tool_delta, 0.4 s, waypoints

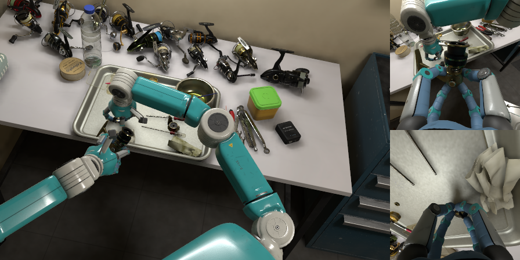R -99 1078 919, -5 97 23, -99 -2 -12, 30, tips 0 -10 123, 9 0 123, 0 34 123, -10 0 123. L -89 925 674, 33 54 77, 89 -46 -5, 28, tips 0 23 123, 25 0 123, 0 -19 122, -17 0 121. Camera 1097, 10 77 64, 99 -13 0

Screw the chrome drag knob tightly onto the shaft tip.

R504459501500501500501t500500500i501500501m500502499r499500500 L500500500500500500485t501482491i472501485m507516492r507501497
